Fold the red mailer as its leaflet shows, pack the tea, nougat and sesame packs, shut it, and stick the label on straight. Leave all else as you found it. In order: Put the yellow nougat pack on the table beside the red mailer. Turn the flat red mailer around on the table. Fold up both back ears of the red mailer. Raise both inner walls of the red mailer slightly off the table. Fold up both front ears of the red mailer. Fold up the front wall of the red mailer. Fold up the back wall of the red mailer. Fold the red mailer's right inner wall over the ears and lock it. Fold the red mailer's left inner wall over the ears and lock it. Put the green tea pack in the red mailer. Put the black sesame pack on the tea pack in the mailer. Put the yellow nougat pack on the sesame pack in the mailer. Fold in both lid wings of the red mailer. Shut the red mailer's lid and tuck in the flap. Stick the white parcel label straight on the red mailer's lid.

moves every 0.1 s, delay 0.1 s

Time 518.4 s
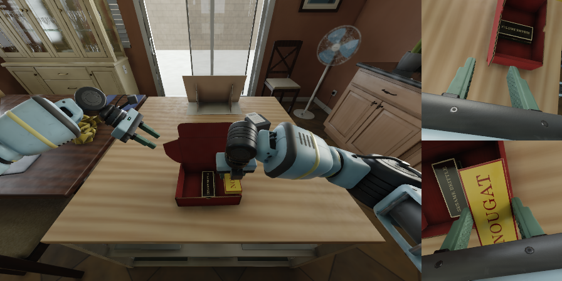C543 R516608321500598522600500503055e591568290 L455589342567574503503501400045e385556271 E500542

R457514515
R465524515e466506504
R481535512e481511499
R494539508e494516496
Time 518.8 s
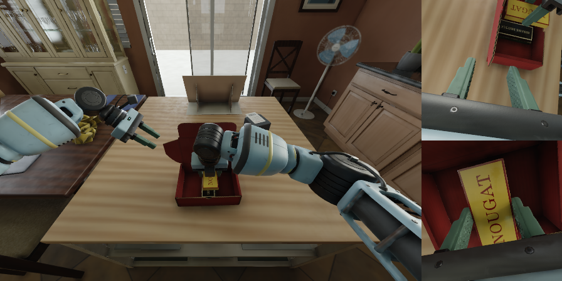C543 R502615326500598522600500503055e578569292 L455589342567574503503501400045e385556271 E500542

R500533503
R501521501
R501513500
R501511500500500500520
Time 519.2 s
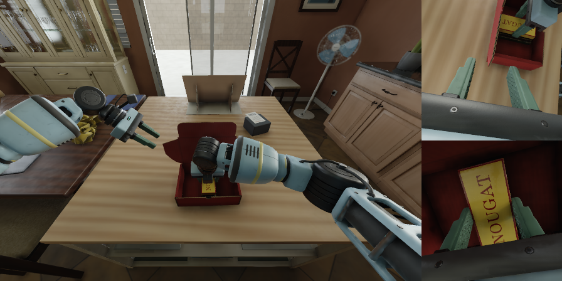C543 R501628327499597522600500503055e575575290 L455589342567574503503501400045e385556271 E500542

R501507500
hold
hold
hold
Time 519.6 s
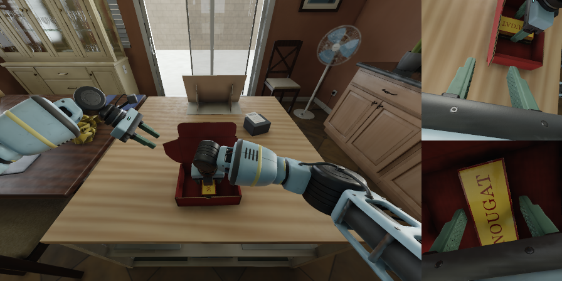C543 R502630327500597522600500503075e575576290 L455589342567574503503501400045e385556271 E500542

hold
R500487501501498501500
R500474501501494501500
R500467501502489502500
R499468500502484502500
